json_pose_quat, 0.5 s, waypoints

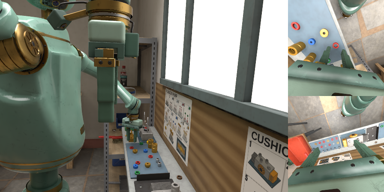R 276 -401 415, 0 0 -100, 0 100 0, 110. L 350 336 56, -1 0 -100, -82 57 1, 35. Base. Camera 299 -715 480, 11 98 -16, 99 -10 3
{"right": {"position": [0.276, -0.401, 0.415], "rotation": [0.000, 0.000, -1.000, 0.000], "gripper": 0.110}, "left": {"position": [0.350, 0.336, 0.056], "rotation": [0.006, 0.462, -0.887, -0.001], "gripper": 0.035}, "base": [0.000, 0.000, 0.000]}

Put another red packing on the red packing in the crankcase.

{"right": {"position": [0.277, -0.402, 0.414]}, "left": {"position": [0.350, 0.335, 0.015], "rotation": [0.003, 0.462, -0.887, 0.001]}}
